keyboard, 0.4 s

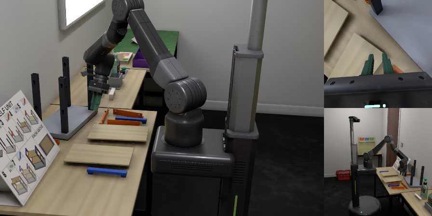R -287 776 1902, -19 91 -36, -60 18 78, 20. Base. Camera 1669, 1 37 93, 100 -3 0

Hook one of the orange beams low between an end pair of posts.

> d96 f15 w36 i10 e25 l12
